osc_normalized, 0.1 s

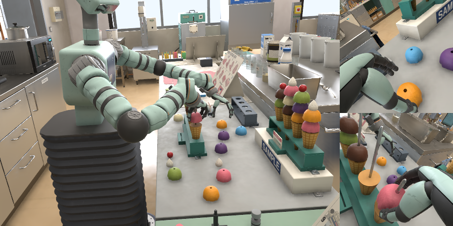R 434 -122 959, -19 33 -93, 87 50 0, 45, tips 13 10 104, 18 67 105, 3 68 105. L 592 114 862, -9 -33 -94, -96 26 0, 68, tips 13 1 105, 18 -80 105, 3 -79 105. Base. Camera 317 -1215 1398, 1 94 -35, 100 -3 -6

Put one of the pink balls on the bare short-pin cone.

[0.001, 0.000, -0.029, 0.000, 0.000, 0.000, 0.24, 0.000, 0.000, 0.000, 0.000, 0.000, 0.000, 0.000, 0.000, 0.000, 0.000, 0.000, 0.000, 0.000, 0.000, 0.000, -0.69, 0.000, 0.000, 0.000, 0.000, 0.000, 0.000, 0.000, 0.000, 0.000, 0.000, 0.000, 0.000]
